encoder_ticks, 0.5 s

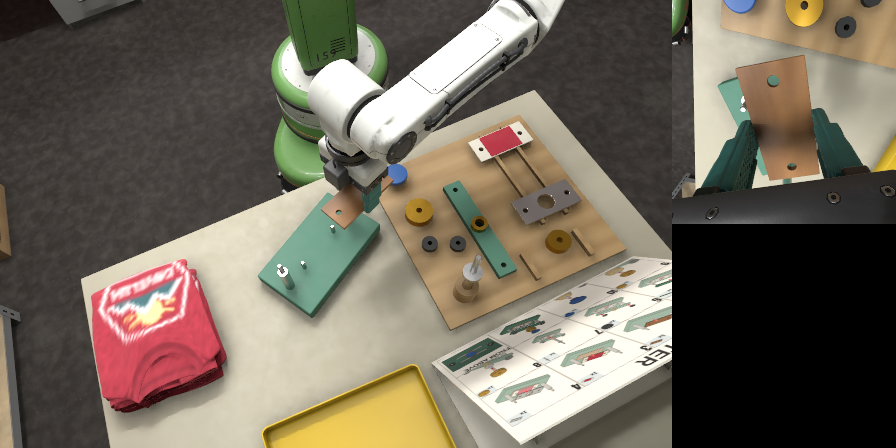R joints -39 73 98 104 -72 -87 -6, 732 -120 983, -1 0 -100, 87 49 -1, 53. Torso joints 550. Base. Camera 1125 -199 1660, -46 4 -89, 28 95 -10
1606,2877,3159,3227,1231,1058,1982,53,550,0,0,2048

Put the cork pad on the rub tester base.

1759,2797,3167,3079,1301,1108,1881,45,550,0,0,2048
